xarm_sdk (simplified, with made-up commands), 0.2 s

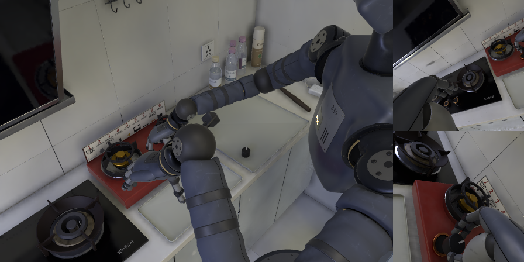R 583 -247 125, -1 0 -100, 100 9 -1, 27, tips 15 25 124, 24 67 125, 5 67 125, -10 43 56, -22 41 51. L 494 150 435, 0 0 -100, -91 41 0, 96, tips 15 12 123, 21 -106 124, 4 -106 125, -13 -107 122, -28 -104 102. Base. Camera 357 603 1026, 8 -73 -67, -100 -8 -3
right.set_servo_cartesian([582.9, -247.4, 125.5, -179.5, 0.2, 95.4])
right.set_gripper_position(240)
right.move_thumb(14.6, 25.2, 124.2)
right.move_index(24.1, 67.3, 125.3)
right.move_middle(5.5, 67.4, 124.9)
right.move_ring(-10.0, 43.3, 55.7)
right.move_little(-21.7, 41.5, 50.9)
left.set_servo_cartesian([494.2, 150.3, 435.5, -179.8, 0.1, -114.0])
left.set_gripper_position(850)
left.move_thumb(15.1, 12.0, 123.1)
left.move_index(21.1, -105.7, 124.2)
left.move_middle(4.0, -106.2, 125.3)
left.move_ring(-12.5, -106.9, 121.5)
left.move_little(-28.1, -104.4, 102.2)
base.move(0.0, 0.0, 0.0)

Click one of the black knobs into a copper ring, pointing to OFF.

right.set_servo_cartesian([591.2, -242.9, 109.3, -179.9, -0.1, 98.4])
right.set_gripper_position(113)
right.move_thumb(18.1, 56.5, 112.5)
right.move_index(21.7, 50.9, 120.3)
right.move_middle(5.2, 53.6, 119.1)
right.move_ring(-10.1, 43.6, 55.4)
right.move_little(-21.3, 41.5, 50.9)
left.set_servo_cartesian([494.3, 150.5, 435.4, -179.8, 0.0, -114.0])
